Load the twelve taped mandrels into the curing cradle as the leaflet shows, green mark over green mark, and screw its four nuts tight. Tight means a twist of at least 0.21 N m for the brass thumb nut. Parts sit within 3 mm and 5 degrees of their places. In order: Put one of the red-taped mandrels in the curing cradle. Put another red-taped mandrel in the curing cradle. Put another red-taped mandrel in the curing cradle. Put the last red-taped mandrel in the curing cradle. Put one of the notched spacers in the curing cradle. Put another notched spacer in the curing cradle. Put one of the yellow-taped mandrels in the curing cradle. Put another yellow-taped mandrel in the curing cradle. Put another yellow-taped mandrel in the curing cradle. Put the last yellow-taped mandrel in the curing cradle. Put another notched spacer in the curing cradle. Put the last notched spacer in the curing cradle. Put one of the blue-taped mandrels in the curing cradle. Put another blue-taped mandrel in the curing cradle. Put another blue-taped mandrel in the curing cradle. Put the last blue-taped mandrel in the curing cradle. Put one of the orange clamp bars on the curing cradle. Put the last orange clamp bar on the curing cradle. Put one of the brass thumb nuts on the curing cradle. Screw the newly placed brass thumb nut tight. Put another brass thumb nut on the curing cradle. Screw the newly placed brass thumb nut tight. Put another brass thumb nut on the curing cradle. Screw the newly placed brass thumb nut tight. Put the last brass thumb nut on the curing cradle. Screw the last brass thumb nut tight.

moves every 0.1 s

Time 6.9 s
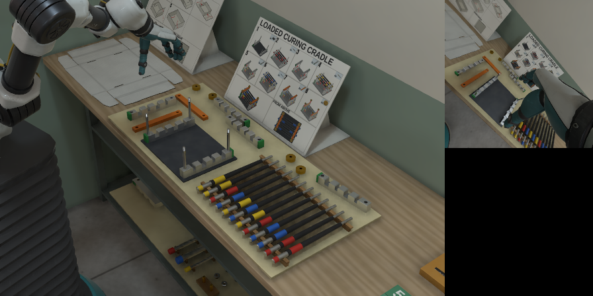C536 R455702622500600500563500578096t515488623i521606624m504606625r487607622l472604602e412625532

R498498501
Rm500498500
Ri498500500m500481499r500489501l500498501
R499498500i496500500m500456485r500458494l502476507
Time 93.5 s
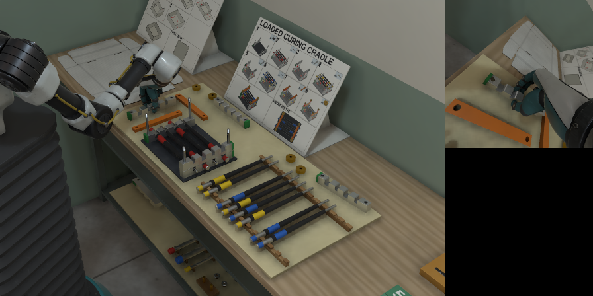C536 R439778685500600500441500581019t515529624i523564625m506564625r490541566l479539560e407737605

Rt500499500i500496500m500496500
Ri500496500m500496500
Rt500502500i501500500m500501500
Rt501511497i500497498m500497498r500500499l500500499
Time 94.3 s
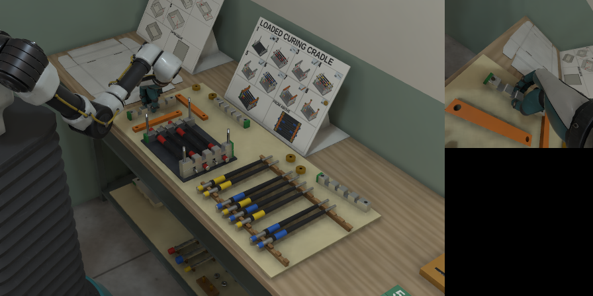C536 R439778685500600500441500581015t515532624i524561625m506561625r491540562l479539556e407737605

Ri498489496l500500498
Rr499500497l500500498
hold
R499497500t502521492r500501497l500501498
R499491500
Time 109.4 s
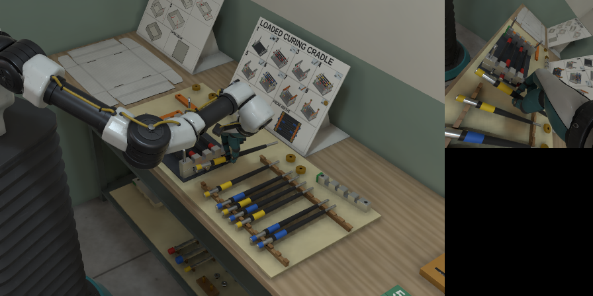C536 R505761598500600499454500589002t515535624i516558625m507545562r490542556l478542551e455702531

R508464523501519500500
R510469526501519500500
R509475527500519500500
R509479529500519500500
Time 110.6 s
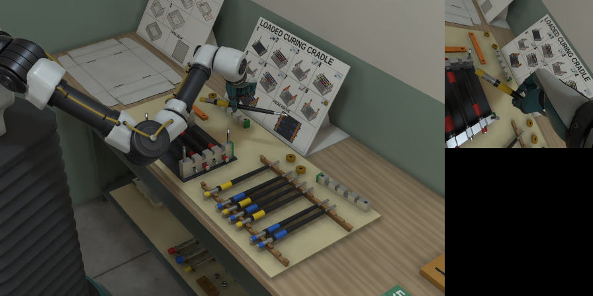C536 R507743634500600500533500594001t515535624i516558625m507545562r490542556l478542551e452718551

R473498519500519499500
R469499515500519500500
R465500510499519500500
R463500507499518500500
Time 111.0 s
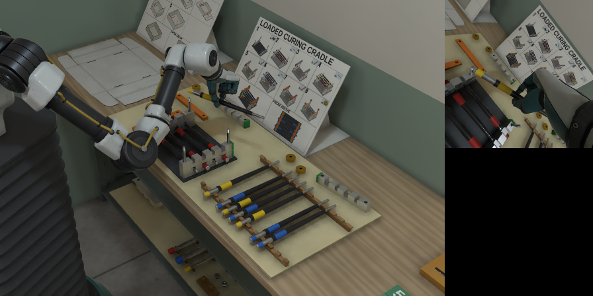C536 R494744639500600500558500582001t515535624i516558625m507545562r490542556l478542551e443730558

R461501504500518500500
R458502501500518500500
R460503498500517500500
R464504497499514500500
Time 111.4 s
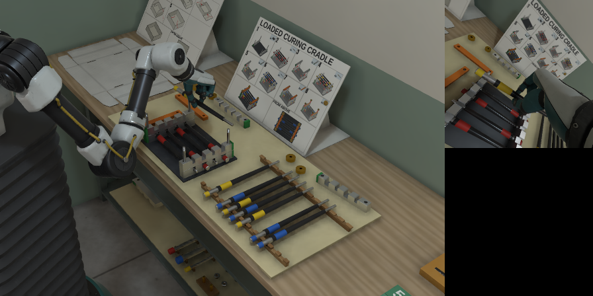C536 R478745640500600501576499565001t515535624i516558625m507545562r490542556l478542551e428741566

R472507497499511500500
R480508498499507500500
R489505498
hold
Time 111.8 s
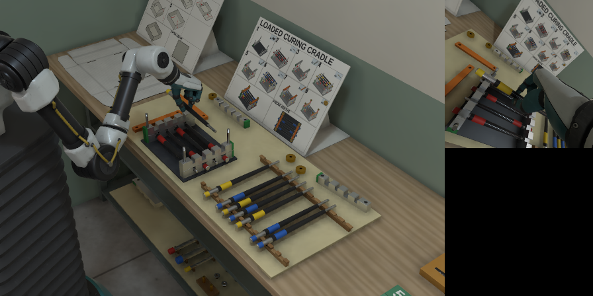C536 R472748639500600500582500558001t515535624i516558625m507545562r490542556l478542551e416747571

hold
hold
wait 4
R499498500
R499499500
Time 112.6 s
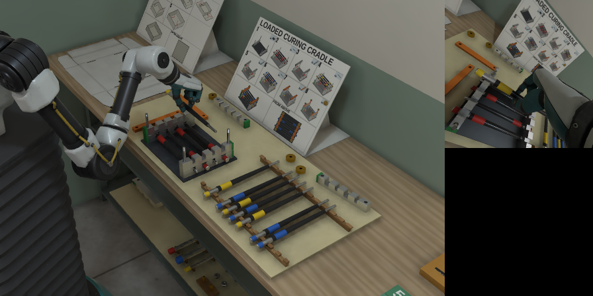C536 R472749639500600500581500558001t515535624i516558625m507545562r490542556l478542551e416747571

hold
hold
hold
R499508499
R499519498
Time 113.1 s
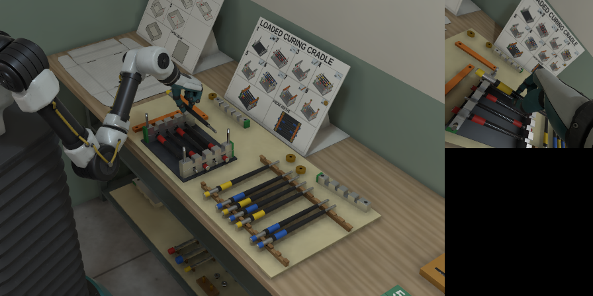C536 R472750639500600500581500558001t515535624i516558625m507545562r490542556l478542551e415747570

R498530498
R498533499
R498532500
R499527500
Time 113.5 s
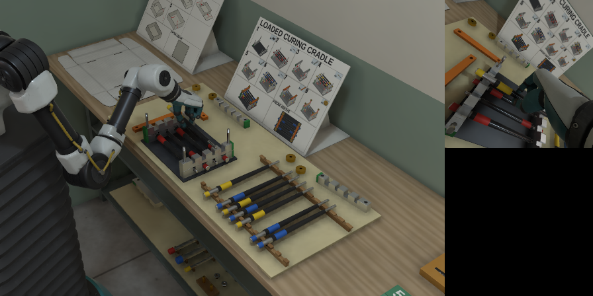C536 R472764638500600500581500558001t515535624i516558625m507545562r490542556l478542551e410750565

R499519500
R499511500
R499504500
hold
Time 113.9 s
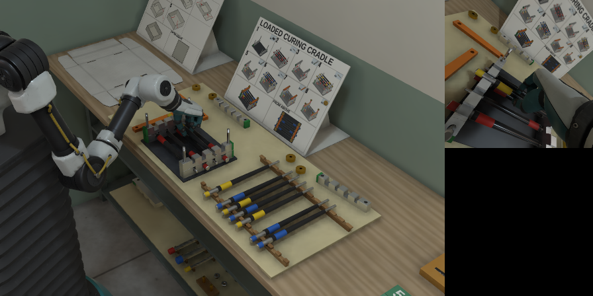C536 R472770638500600500581500558001t515535624i516558625m507545562r490542556l478542551e408750563

hold
Rt501510497i502490497
Rt500503499i500497499
Rt500499500i500501500
Rt500497500i499503500
Rt500496500i499503500
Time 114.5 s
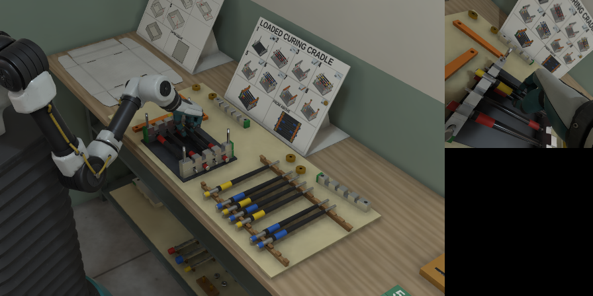C536 R472770638500600500581500558004t515533625i516560626m507545562r490542556l478542551e408750563

Ri500503500
Rm500500502r500499502l500499501
Rm500500504r500499504l500499503
Rm500499508l501497504
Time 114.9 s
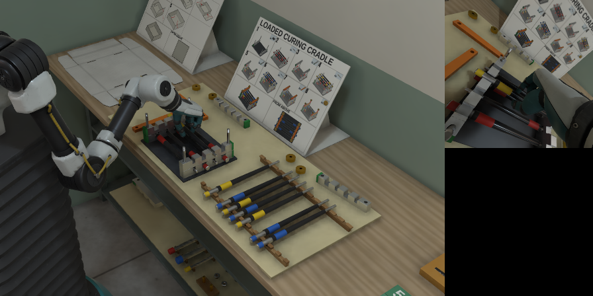C536 R472770638500600500581500558009t515530624i516563626m507545564r490541558l478541552e408750563

Rm500499504r500499506l501498505
Rm500498505l501500502
Rm500499504r500499505l500500502
Rm500500505r500500502l500500502
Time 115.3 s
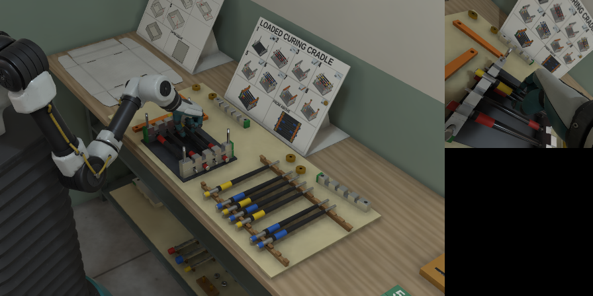C536 R472770638500600500581500558008t515530624i516563626m507543571r490540564l478540556e408750563

R499498500t500501500i500499500m500500502r500500502
R499491500m499500502l501500502
R500484499
R505479491500504500500
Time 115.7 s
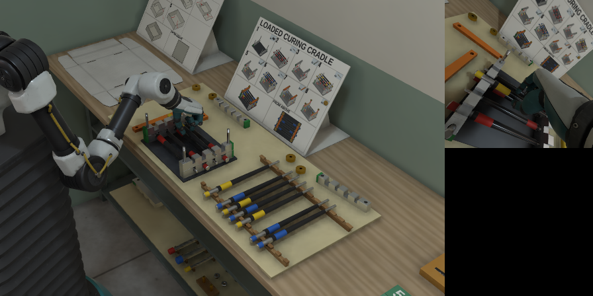C536 R472767638500600500581500558006t515531624i516562626m506543574r490540566l479539559e409750564

R511479482500510500500l500500501
R517483474500515500500
R521488470500517500500
R522492469500519500500
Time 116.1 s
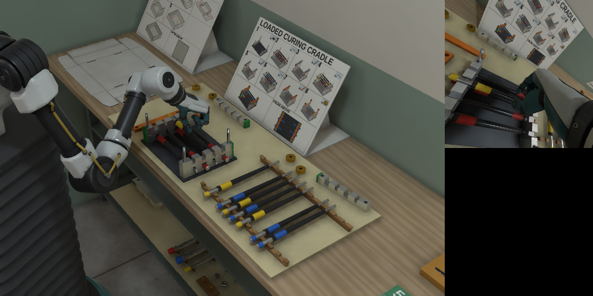C536 R479761628500600500591500542006t515531624i516562626m506543574r490540566l478539559e418747556

R521494471500519500500
R519495472499519500500
R518496473499519500500
R518497474500519499500
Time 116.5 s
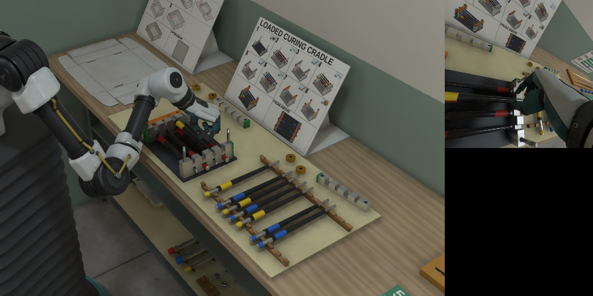C536 R487759617500600500599500516006t515531624i516562626m506543574r490540566l478539559e426741547

R518498474500518499500
R517498474499518500500
R517498475499519500500
R517498476500519500500
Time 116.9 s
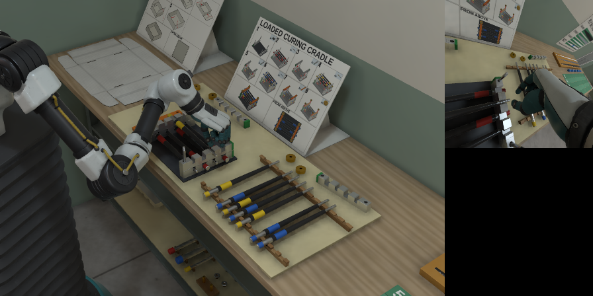C536 R495759606500600500599500490006t515531624i516562626m506543574r490540566l478539559e432736541

R517498476500519500500
R517499475500519500500
R517500475499519500500
R518499474499518500500
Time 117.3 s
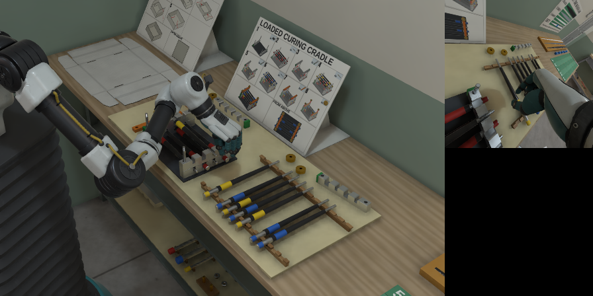C536 R503760596500600500593500463006t515531624i516562626m506543574r490540566l478539559e438730537

R518499475500518499500
R518501474500519499500
R518503473500519500500
R520504471500519500500
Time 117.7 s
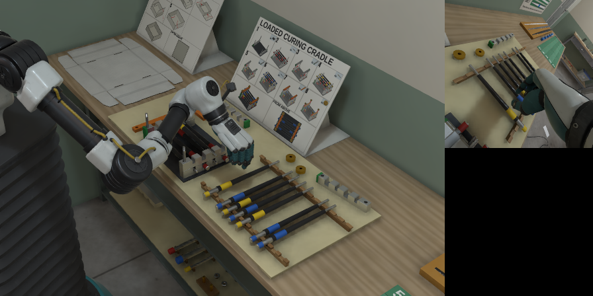C536 R511761585500600500580500440006t515531624i516562626m506543574r490540566l478539559e443724535

R521506470499518500500
R519510473499516500500
R515513477500514500500
R510514484500510500500
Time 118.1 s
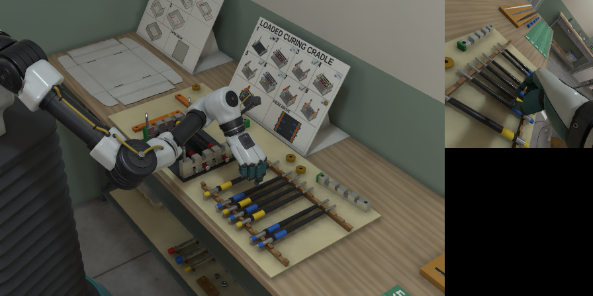C536 R519765573500600500564500423006t515531624i516562626m506543574r490540566l478539559e445721535

R505513491500507499500
R501508497
hold
R499498500
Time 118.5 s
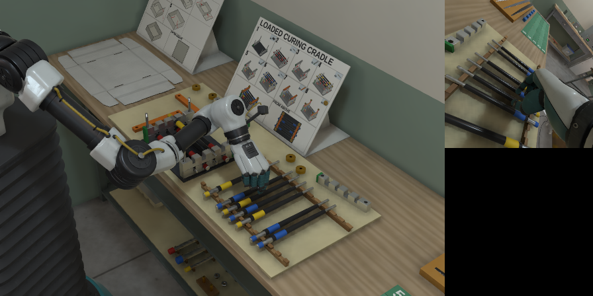C536 R521769571500600500559500419006t515531624i516562626m506543574r490540566l478539559e444723537

hold
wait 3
R499505499
R499511498500501501500
R499516498
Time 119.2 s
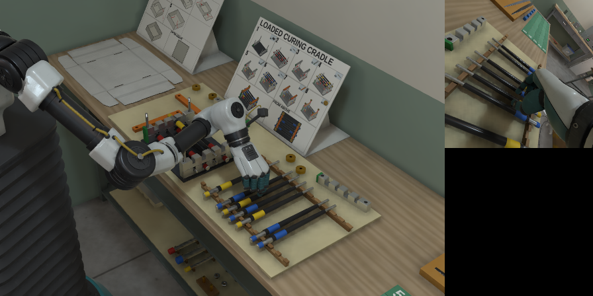C536 R521772571500600500558500419006t515531624i516562626m506543574r490540566l478539559e444724538

R500515499
R499512500
R499507500
hold
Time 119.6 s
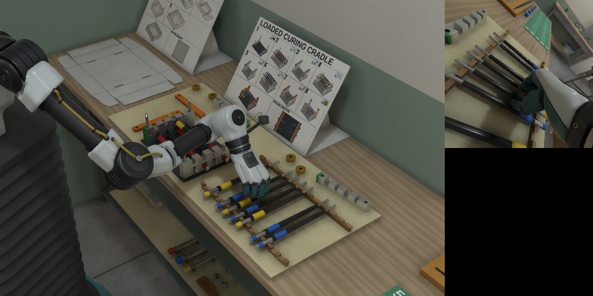C536 R521777570500600500558500419005t515532624i516561625m506543574r490540566l478539559e442727540

Rt500499500i499502500
Ri499503500
Ri499504500
Rt500501500i499501500
Rt500506498i500496499m500500498r500500499l501500499
Rt501511497i501491498m501500497r500500497l501500497
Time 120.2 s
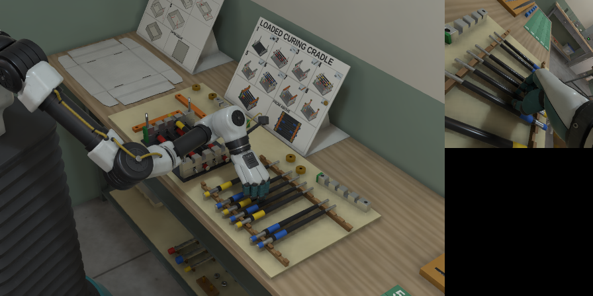C536 R521777570500600500558500419004t515533624i516559624m506543574r490540566l479539559e442727541

Rt501512497i501490497
Rm500500497r500500497l501500497
Rt501512497m500500497r500500497l501500498
Ri502491497m500500497l500500498
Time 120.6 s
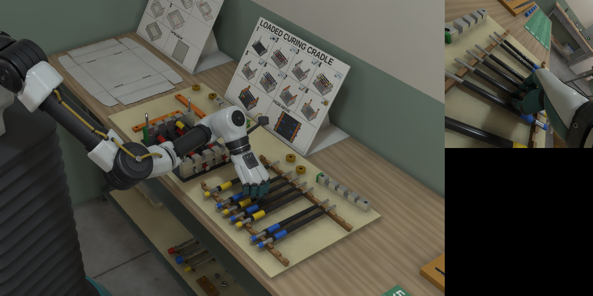C536 R521777570500600500558500419002t515534624i516558625m506543570r490540562l479539556e442727541

Rm500500497r500500497l500500498
hold
R499498500m500500497r500501497l500501498
R499492500
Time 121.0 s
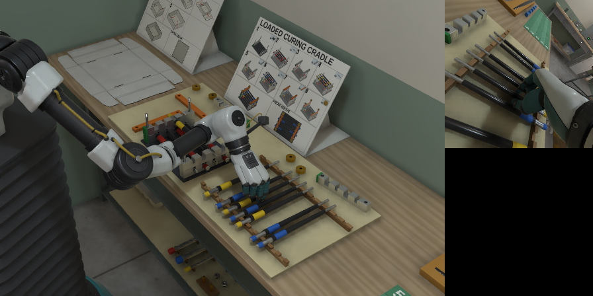C536 R521777570499600500558500419002t515534624i517559625m507543566r490540558l479540553e442727541

R499483500500499500500m500500497r500501498l500501498
R499471501500495499500
R498461503500491499500
R498456508500487500500i501490496m500501498r500501499l500501499
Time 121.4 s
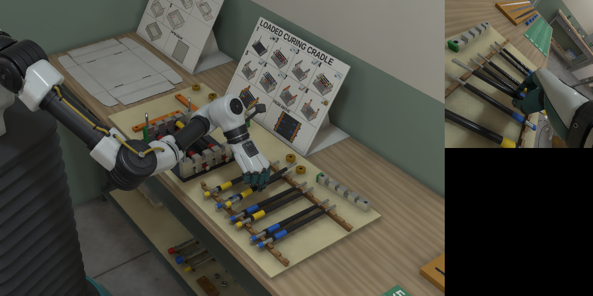C536 R521766571501600500565500424002t515534624i517559625m507544564r490541557l478541551e445721534

R497457514500483500500
R496461520500481500500
R495466525500481501500m500501500r499501499
R494473528500482501500
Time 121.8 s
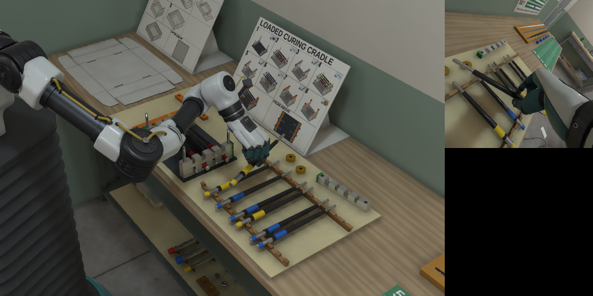C536 R520751580500600500582500443002t515534624i516559625m507545563r490542556l478542551e450709527

R493478530500481500500
R491483530500481500500
R491486531500481500500
R489489531500481500500
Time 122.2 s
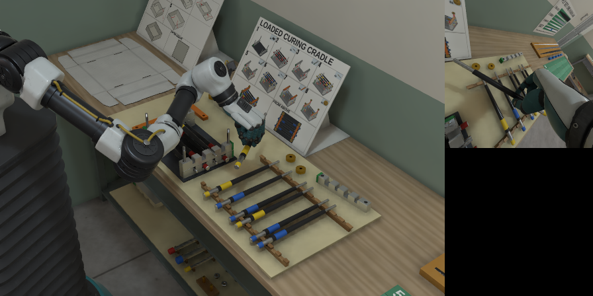C536 R516745592500600499595500468003t515534624i516559625m507545563r490542556l478542551e450712531

R488492531500481500500
R487494530500482500500
R486495530501482500500
R484496530501481500500
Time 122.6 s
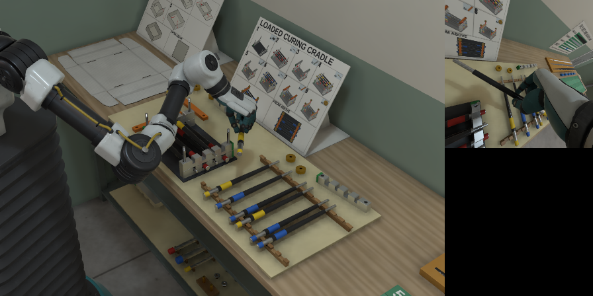C536 R511744604500600499600500493003t515534624i516559625m507545563r490542556l478542551e448720538

R483497529500481500500
R481498530500481500500
R480498529501482500500
R478498529501481500500
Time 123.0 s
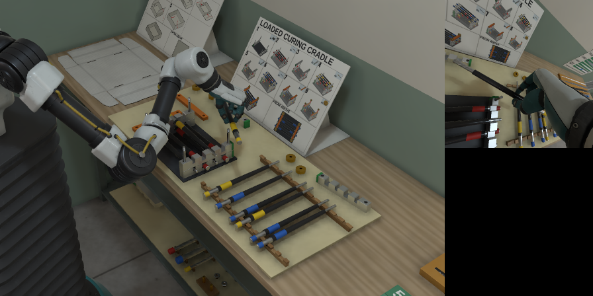C536 R503744616500600500598500520003t515534624i516559625m507545563r490542556l478542551e444727546

R476499528500481500500
R474499530500481500500
R472500530500482500500
R471501528501484500500t502510497r500501500
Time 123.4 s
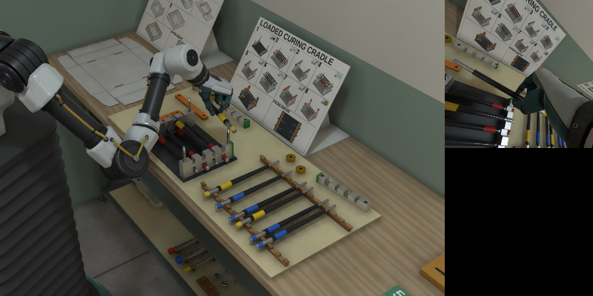C536 R493744628500600499589501546003t515534624i516559625m507545563r490542556l478542551e437734555

R473504523501486500500
R482508515500490500500
R489511508500493500500
R496507502
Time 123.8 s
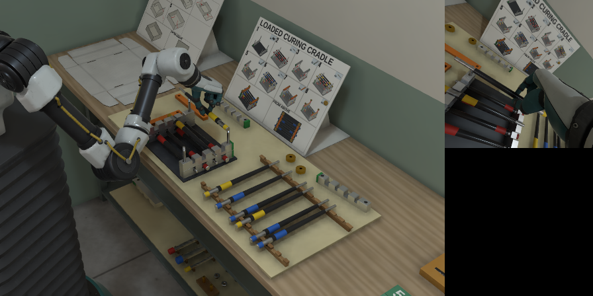C536 R486749634500600499582501557003t516534624i516559625m507545563r490543556l478542551e431740560

hold
R499498500
R498498500500499500500
hold
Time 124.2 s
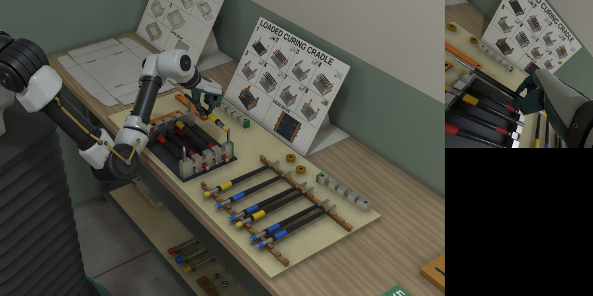C536 R486749634500600499582501558003t516534624i516559625m507545563r490543556l478542551e430740560

hold
R499497500
hold
hold
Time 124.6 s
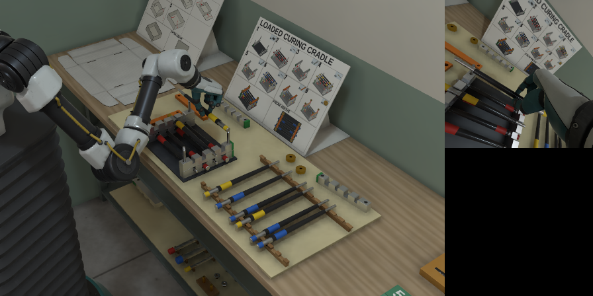C536 R486749634500600499582501558003t516534624i516559625m507545563r490543556l478542551e431740560

R497507499
R496518499501501499500
R497529499
R498533499
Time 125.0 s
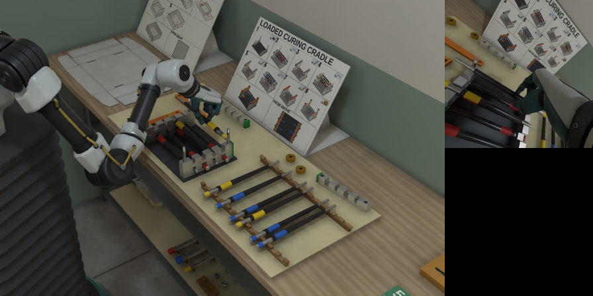C536 R486758634500600500582500557003t516534624i516559625m507545563r490543556l478542551e427742558

R499532499
R499526500
R499517500
R498511500
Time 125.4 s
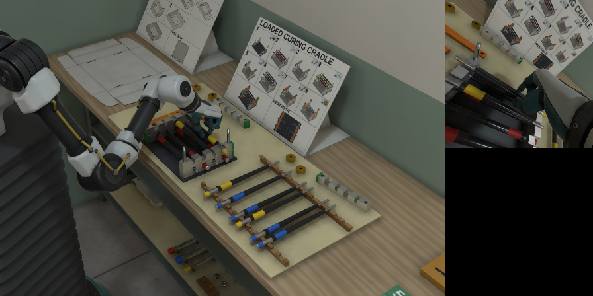C536 R486768633500600500582500557003t516534624i516559624m507545563r490543556l478542551e422745556

hold
R499500500
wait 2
R499499500t501509497i501493498
Rt500503499i500498499
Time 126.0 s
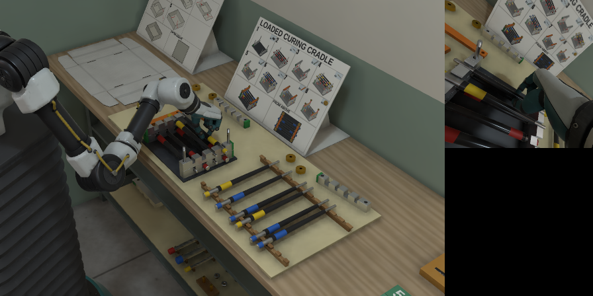C536 R486770633500600500582499557003t515534624i516559625m507545563r490543556l478542551e421745556

Rt500499500i500501500
Rt500498500i500501500
Rt500499500
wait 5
R499491500t500501500
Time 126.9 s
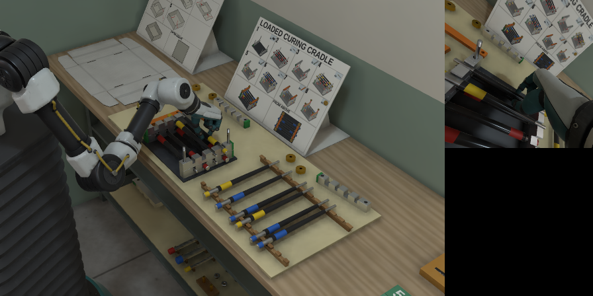C536 R486770633500600500582500557006t515532624i516561625m507545563r490543556l478542551e421745556

R500483500500499500500i500499500
R503473499500494500500
R506468499500489500500t500499500m500498503r500498503l500499503
R514468496500485500500i500501500m500499503r500497504
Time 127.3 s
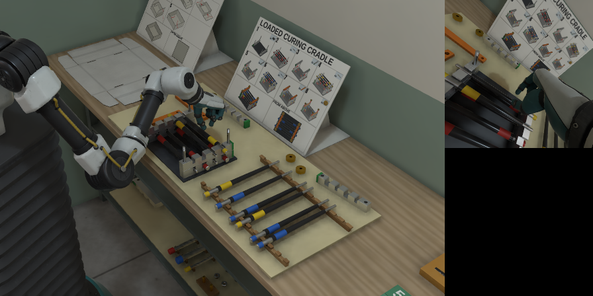C536 R488759633501600500576499565005t515532624i516560625m507544564r490542558l478541552e428741554

R520471494500483500500i499502500m500499507r500498506l501498506
R525475492500481500500t500499500i499502501m500501505l501499503
R526481491500481501500m500500503l500500503
R526485489500482501500m500500502r500500502l500500502
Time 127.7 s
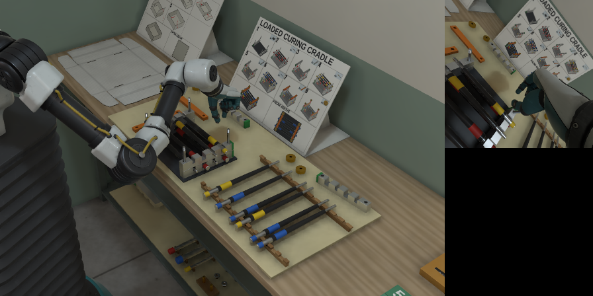C536 R499751630500600500556500583007t515531624i515563626m507544570r490541563l478540557e444726544

R525487487500482500500m499500502r500500502
R523490484500481500500r500500502
R521493482501481500500m500500502r500500502l501500501
R518495479501481500500m500500502
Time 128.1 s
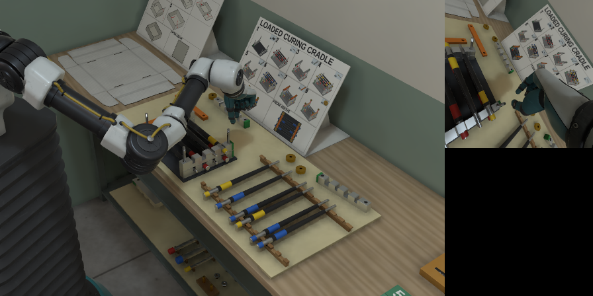C536 R508748623500600500532500595007t515531624i515562626m506544572r490540565l478540558e452713538

R516497477500482500500m500500502
R512498475500482500500m500500502r500500501l500499501
R508499474500481500500
R504501473500481500500
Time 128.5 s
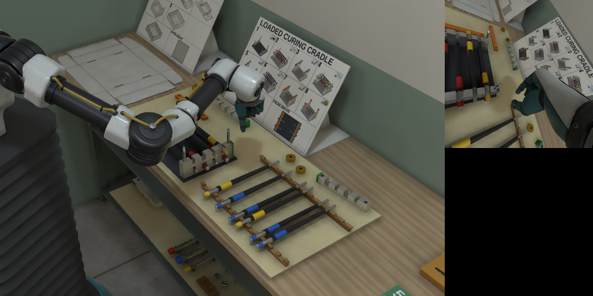C536 R514748613500600500506500600007t515531624i515562626m506544574r490540566l478539560e456702534

R501503472500481500500
R498505471500481500500
R495507472500481500500
R492511473500481500500
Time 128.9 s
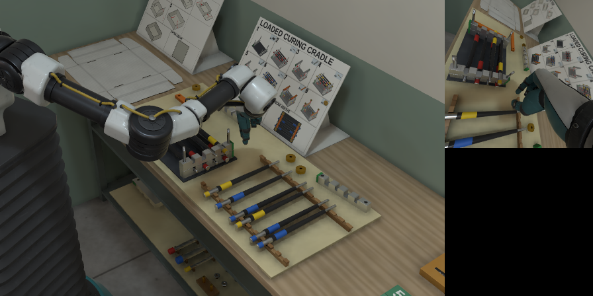C536 R513751601500600500479500598007t515531624i515562626m506544574r490540566l478539560e458696530

R491514473500481500500
R490518475500481501500
R490522477499481501500
R491525483499483500500
